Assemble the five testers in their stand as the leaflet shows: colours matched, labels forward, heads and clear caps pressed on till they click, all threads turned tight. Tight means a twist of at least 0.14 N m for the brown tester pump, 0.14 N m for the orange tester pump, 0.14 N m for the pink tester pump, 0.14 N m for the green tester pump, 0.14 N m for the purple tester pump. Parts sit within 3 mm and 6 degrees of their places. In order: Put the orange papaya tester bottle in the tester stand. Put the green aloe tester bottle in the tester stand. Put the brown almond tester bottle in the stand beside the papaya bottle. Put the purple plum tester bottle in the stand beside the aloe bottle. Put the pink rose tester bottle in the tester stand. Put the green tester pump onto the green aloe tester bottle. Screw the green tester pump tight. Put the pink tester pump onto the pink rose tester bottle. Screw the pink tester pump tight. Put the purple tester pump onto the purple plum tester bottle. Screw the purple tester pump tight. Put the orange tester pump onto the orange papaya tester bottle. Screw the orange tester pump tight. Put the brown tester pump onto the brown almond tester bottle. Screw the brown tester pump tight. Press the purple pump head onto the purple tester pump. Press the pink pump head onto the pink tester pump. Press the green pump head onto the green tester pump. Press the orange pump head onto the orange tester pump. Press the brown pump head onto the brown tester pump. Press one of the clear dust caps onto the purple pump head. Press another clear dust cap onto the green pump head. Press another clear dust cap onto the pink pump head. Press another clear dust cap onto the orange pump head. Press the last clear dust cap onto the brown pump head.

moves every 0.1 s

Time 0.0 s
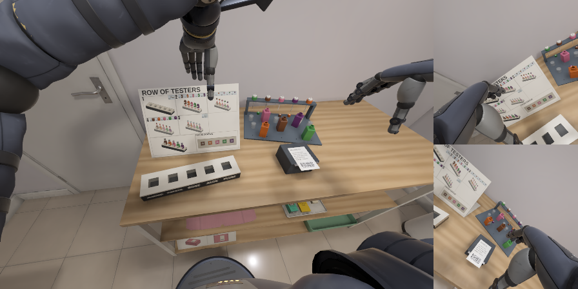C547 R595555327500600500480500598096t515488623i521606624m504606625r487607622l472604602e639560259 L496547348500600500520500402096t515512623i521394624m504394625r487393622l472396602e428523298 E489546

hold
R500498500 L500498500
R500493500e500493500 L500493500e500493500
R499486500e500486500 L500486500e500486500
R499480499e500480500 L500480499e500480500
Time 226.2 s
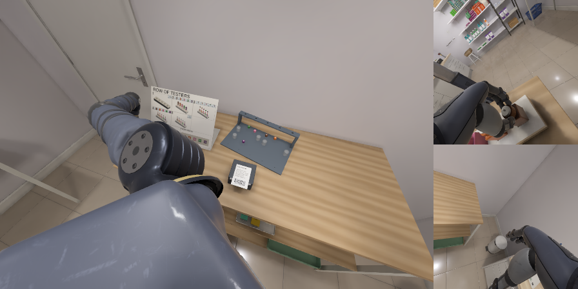C551 R620553170500600500589500546096t515488623i521606624m504606625r487607622l472604602e567558109 L391656380500600500530500595020t516470624i524435625m505435625r490460562l479461556e419575335 E563551

L500501500501553500500t501473490i498513496m500514494r500500497l500500498
L500501500500556500500t502471488i498514495m500515493l500499498e476475473
L500501500500556500500r500499497l500499498
L500501500500555500500l500499498
L500501500500555500500r500499498l500499498
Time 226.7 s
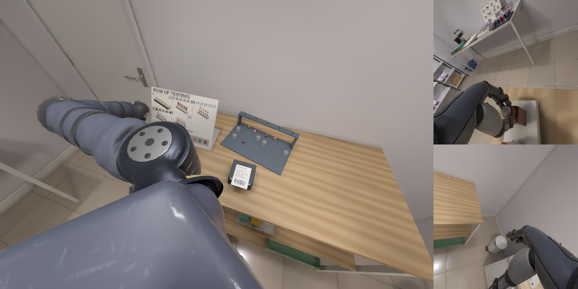C551 R620554170500600500589500546096t515488623i521606624m504606625r487607622l472604602e566558109 L391657380500600500597500526020t516470624i524435625m506436625r490459558l479460553e408562321 E563551

L500501500500556500500e486475473
L499502500500556500500
L499501500501555500500t501471489r499499499l500499499e490481472
L499501500501554499500
L499502500500551499500e494490478
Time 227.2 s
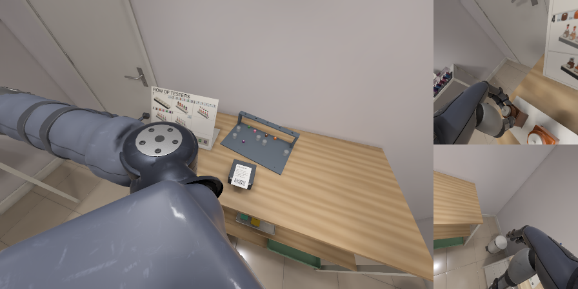C551 R620553170500600500589500546096t515488623i521606624m504606625r487607622l472604602e567558109 L391656380500600500579500439020t516470624i524435625m506436625r490458556l478458551e402549309 E563551

L499502500500543500500
L499501501501524500500
L499501500501508500500
L499501501
hold
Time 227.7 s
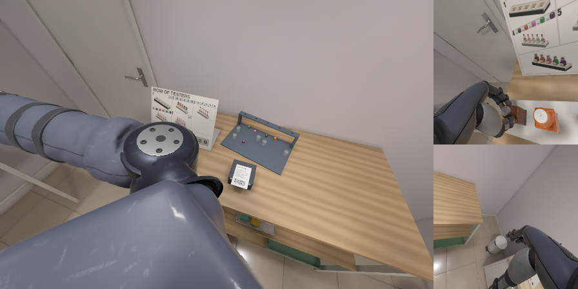C551 R620553170500600500589500546096t515488623i521606624m504606625r487607622l472604602e566558109 L391657379500600500539500408020t516470624i524435625m506436625r490458556l478458551e401548305 E563551

Lt500480493i499509497m500510496r500499500
L499500501t500495499i500502499m500502499r500499500
Lt500501500i500499500m500499500r500501500
Lt500502500i500498500m500498500r500501500
L500499501t500503500i500497500m500497500
Lt500506500i500494500m500495500r500500501l500500501
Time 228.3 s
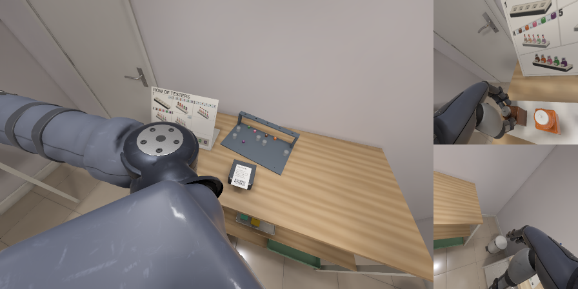C551 R620553170500600500589500546096t515488623i521606624m504606625r487607622l472604602e566558109 L391656380500600500540500408027t516474624i524432625m506433625r490458556l478458551e402548305 E563551

L500500500500495500500t499510500i500491501m500491500r500500503l500502504
L500500500500482500500t499508500i500494501m500493500r500501503l500501503
L500500500500468500500t499504500r500501507l500501504
L500500500500455500500m501499500r500501505e504508515
L500500501500447500500l501502504e509508530
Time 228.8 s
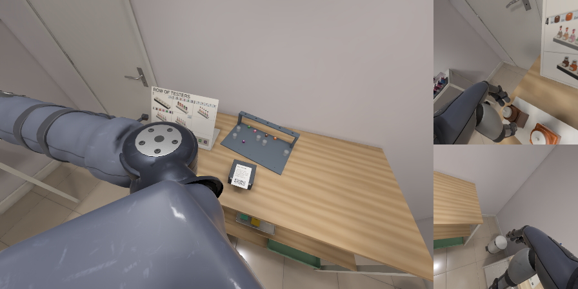C551 R620553170500600500589500546096t515488623i521606624m504606625r487607622l472604602e567558109 L391656380500600501581500441042t515482624i524425626m506425625r490460563l478459556e402550307 E563551

L501500501500445500500r500500502l501502503
L500500501499444500500r500500502l501501503e512517530
L500501500499444500500r500500502
L500500500499444500500e515528528
L500500500499444500500e516532524
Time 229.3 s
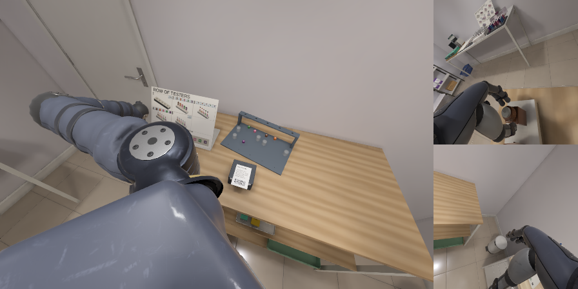C551 R620553170500600500589500546096t515488623i521606624m504606625r487607622l472604602e566558109 L391656380500600501593500538042t515482624i524425626m507425625r490460566l479461559e408560322 E563551

L500500500499444500500
L500500501499444500500e523529527
L500499501500446500500
L501500500500452500500
L500499500499459500500
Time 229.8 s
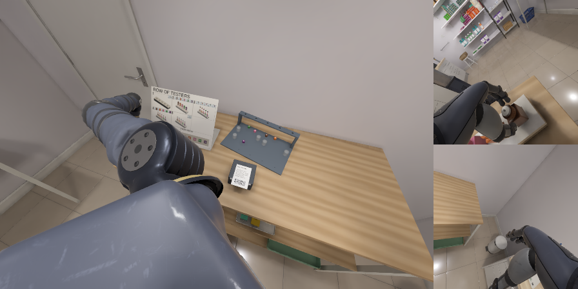C551 R620553170500600500589500546096t515488623i521606624m504606625r487607622l472604602e567558108 L391656380500600501529499596042t515482624i524425626m507425625r490460566l479461559e419574335 E563551

L500499500499473500500
hold
hold
hold
hold
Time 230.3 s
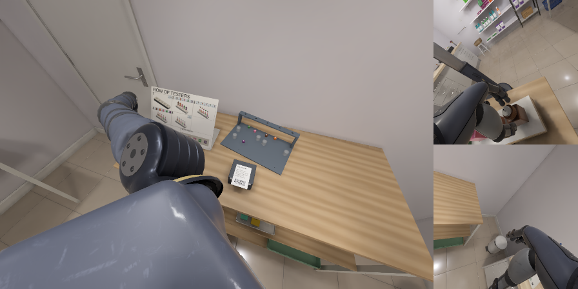C551 R620553170500600500589500546096t515488623i521606624m504606625r487607622l472604602e567558109 L391656380500600500506500600042t515482624i524425626m507425625r490460566l479461559e425578340 E563551

hold
Lt500495500i500506500m500505500
hold
Lt500495500i500506500m500505500
Lt500496500i500506500m500505500
Lt500496500i500506500m500505500
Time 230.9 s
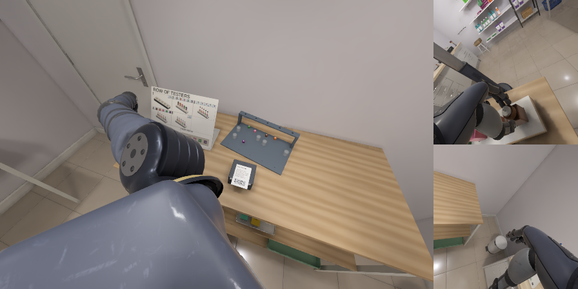C551 R620553170500600500589500546096t515488623i521606624m504606625r487607622l472604602e567558109 L391656380500600500506500600030t515476624i524432626m507431625r490460566l479461559e425578340 E563551

Lt500496500i500507500m500505500
Lt500495500i499507500m500505500
Lt499500500i499502499m500505500
Lt500495499i499504499m500501500
Lt501483495i499509497m499506497r500500498l500500499
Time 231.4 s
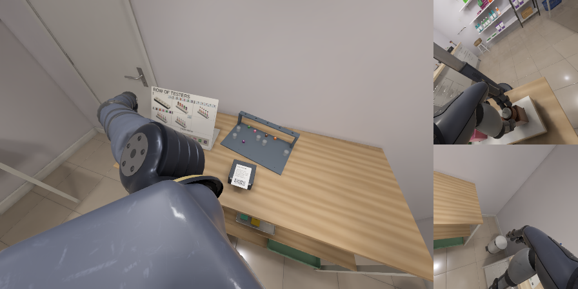C551 R620553170500600500589500546096t515488623i521606624m504606625r487607622l472604602e567558109 L391656380500600500506500600024t515475625i524437626m507436626r490460566l479461559e425578340 E563551

Lt503471490i498514495m499510495r500500497l501500497
Lt502477493i498512496m499509496
L500501500500505500500t502477493i498513496m500510496r500500497
L500501500500517500500r500500497l501500498e487498486
L500502500501531500500t502476492i497514495l500500498
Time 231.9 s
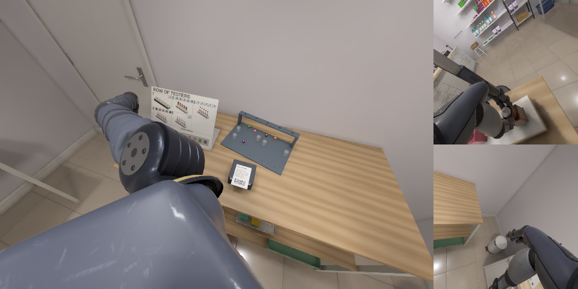C551 R620553170500600500589500546096t515488623i521606624m504606625r487607622l472604602e566558109 L391656380500600499517501599020t515472624i525438626m506437625r490460562l479461556e423578338 E563551

L499502500501542500500t503473491i497515495m499512495r500500497l500500498
L499502500500548500500t503471489i496517494m499513494l500500498e475479474
L500502500500551500500t504469488i497518493m499514494r500499497l500499498
L501502500500551500500m500514494l500499498e479478473
L501501500500551500500t503470488r500499498
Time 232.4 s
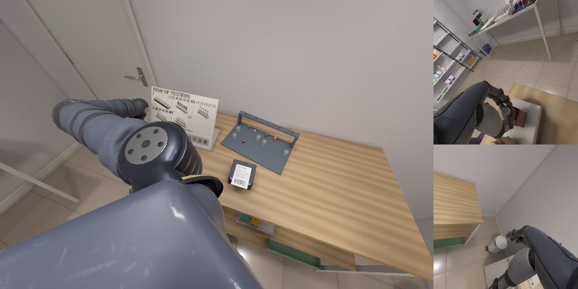C551 R620553170500600500589500546096t515488623i521606624m504606625r487607622l472604602e566558109 L391656380500600500585500553019t515472624i525438626m505437625r490459558l479460553e410567325 E563551

L500501500500551500500
L500502500500552500500r500499499l500499499
L500502500500551500500e488477475
L500501500500551500500
L500501500500550500500r499499499l500499499e491482474
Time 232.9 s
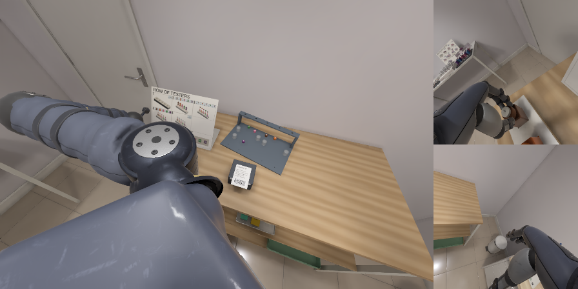C551 R620553170500600500589500546096t515488623i521606624m504606625r487607622l472604602e566558109 L391657380500600500596500472019t515472624i525438626m506437625r490458557l478459551e404554313 E563551

L500502499500547500500
L500502500500540499500
L500502500500529499500e497496489
L501501500500519500500t496470489i496520493m500511495r500499500
Lt494470488
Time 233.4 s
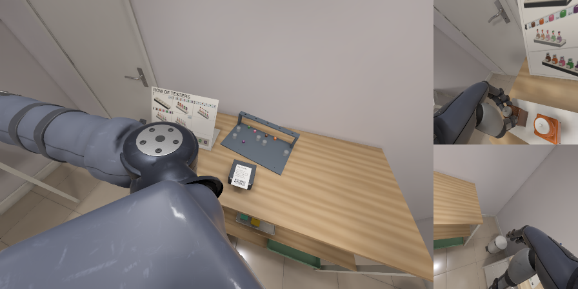C551 R620553170500600500589500546096t515488623i521606624m504606625r487607622l472604602e566558109 L391657379500600500553500415019t522472624i525437626m505439624r490457556l478458550e402549305 E563551

hold
Lt492471488i496521492
hold
L501502501500502499500
L501502501500505499500t491471488
L501502501500506500500
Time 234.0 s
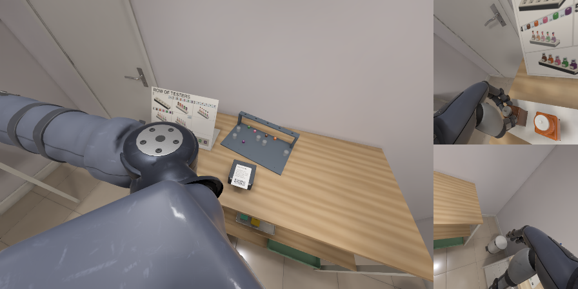C551 R620554170500600500589500546096t515488623i521606624m504606625r487607622l472604602e566558109 L391657379500600500549500413019t521471624i526437626m505439624r490457556l478458550e402549305 E563551

hold
Lt489471489
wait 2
L500501501t493483494i497512496m501507497
Lt499497499i499502499m500501499
L500500501t500501500i500499500m500499500
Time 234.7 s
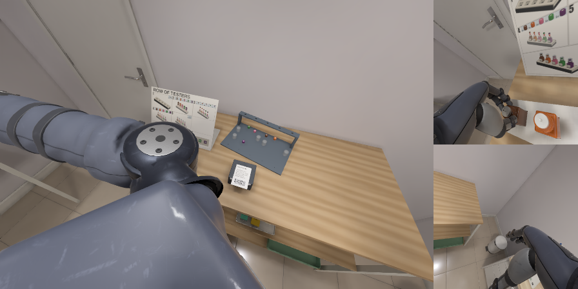C551 R620553170500600500589500546096t515488623i521606624m504606625r487607622l472604602e566558109 L391657379500600500547500412020t522472624i526436626m504438625r490457556l478458550e402549305 E563551

L500497501t500502500i500497500m500498500
L501488501t499503500i500496500m500496500
L502477500t498506500i500492500m500494500r500501501l500501501
L509466499t496508500i499492499m501491500r500500503l501503503
L520463499500501500500t495504500i498495499m502493500r500501505l500501504
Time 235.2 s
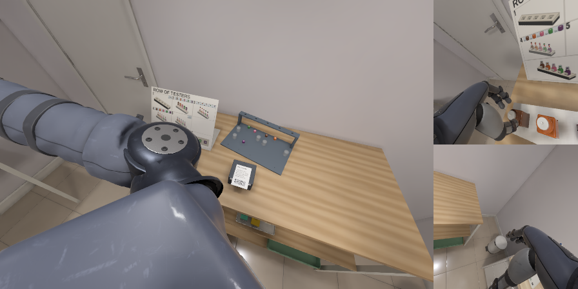C551 R620553170500600500589500546096t515488623i521606624m504606625r487607622l472604602e567558109 L394646380500600500546500411036t520479624i525427626m505429625r490457558l478460552e403540305 E563551

L535475500r500501503l501502504
L548491500500502500500t497499500i499500500m501499500r500502506l501501505
L554501501500503499500l501501504e497511499
L555503501r500501504l500500503
L555503501500502500500t499500500r500500502l500500502
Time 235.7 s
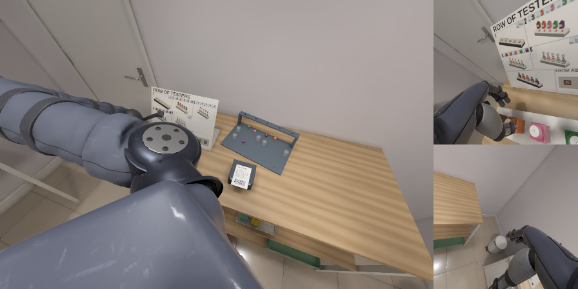C551 R620553170500600500589500546096t515488623i521606624m504606625r487607622l472604602e567558109 L420642380500600500543500410037t516479624i524427625m506427625r490460565l478461558e403538304 E563551

L555502500500502500500
L555502501500503500500r500500501
L555502502e507516526
L554503503500502500500e509517529
L554503504500502500500e513518533
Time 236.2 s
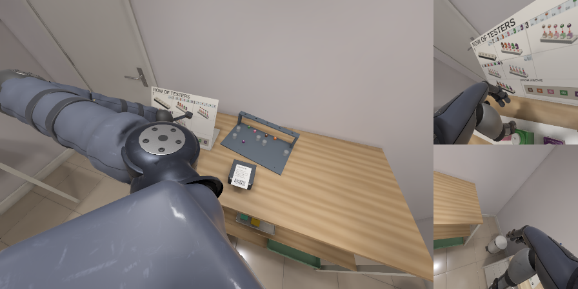C551 R620553170500600500589500546096t515488623i521606624m504606625r487607622l472604602e566558109 L446643381500600501540501408037t515479624i524427625m506427625r490460566l478461559e406546317 E563551

L554502505499502500500e517515537
L555502506499502499500e523515540
L555502508500502500500e527513542
L554502509500502500500e531514541
L554501511500502500500e535511540
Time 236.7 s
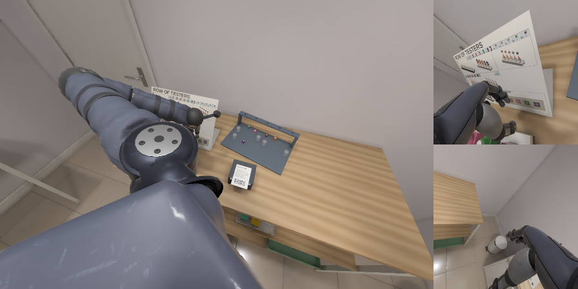C551 R620553170500600500589500546096t515488623i521606624m504606625r487607622l472604602e566558109 L477644385500600500536500407037t515479624i524427625m506427625r490460566l478461559e419554338 E563551

L553502512500502500500e540510538
L553502512500502500500
L553501513500502500500
L554501513500502500500
L553502513500502500500
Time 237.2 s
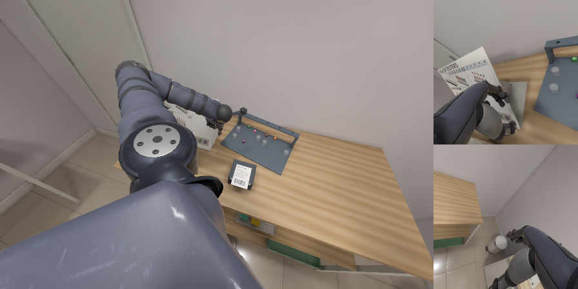C551 R620553170500600500589500546096t515488623i521606624m504606625r487607622l472604602e567558109 L506645392500600500533500406037t515479624i524427625m506427625r490460566l478461559e442557357 E563551

L553502513500502500500
L553502513500502500500
L553502513501502499500e552501515
L552505513501502499500
L549514513
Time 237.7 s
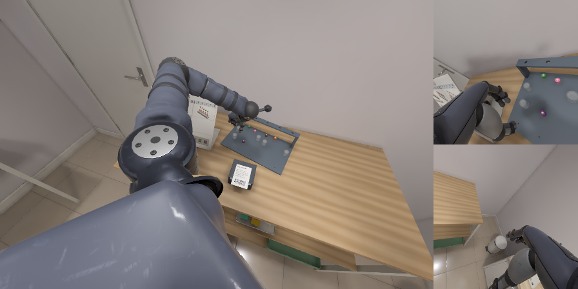C551 R620553170500600500589500546096t515488623i521606624m504606625r487607622l472604602e567558109 L534647399500600500530500405037t515479624i524427625m506427625r490460566l478461559e469558366 E563551

L541527510500502500500
L527539506
L513545503
L503541501
L499530500
